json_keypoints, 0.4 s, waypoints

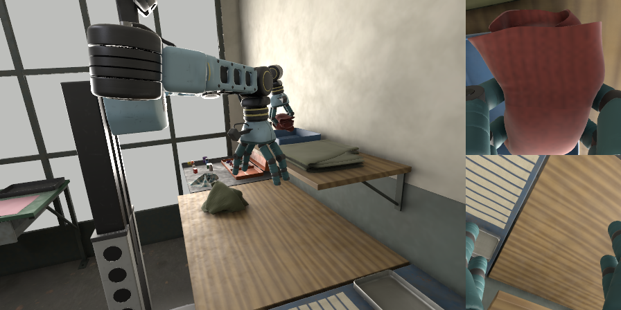R 329 -341 381, 0 0 -100, -51 86 0, 112, tips 19 -66 131, 19 66 131, -19 66 131, -19 -66 131. L 620 115 427, 15 0 -99, -98 14 -15, 19, tips 19 18 131, 19 -17 131, -19 -19 131, -19 18 131. Base. Camera 122 -900 589, 24 94 -25, 96 -26 -8
{"right": {"points": [328.9, -340.5, 501.1, 362.2, -397.7, 381.3, 295.6, -284.1, 380.8], "thumb": [18.7, -65.9, 131.1], "index": [18.6, 66.2, 131.2], "middle": [-18.6, 66.1, 131.4], "ring": [-18.6, -65.9, 131.1]}, "left": {"points": [601.9, 114.7, 545.2, 601.5, 117.8, 423.7, 639.4, 112.3, 429.6], "thumb": [18.7, 17.5, 131.3], "index": [18.6, -17.5, 131.0], "middle": [-18.6, -18.8, 130.8], "ring": [-18.6, 18.5, 131.4]}, "base": [0.0, 0.0, 0.000]}

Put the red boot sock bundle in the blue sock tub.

{"right": {"points": [328.9, -339.8, 501.3, 362.2, -397.2, 381.5, 295.6, -283.6, 381.0], "index": [18.6, 66.1, 131.3], "middle": [-18.6, 66.1, 131.5], "ring": [-18.6, -66.2, 131.0]}, "left": {"points": [602.1, 115.5, 545.2, 602.2, 118.4, 423.7, 638.9, 113.1, 429.5], "thumb": [18.7, 17.1, 131.2], "index": [18.6, -16.5, 130.0], "middle": [-18.6, -17.5, 130.5], "ring": [-18.6, 17.9, 131.3]}, "base": [9.4, 10.7, 0.000]}
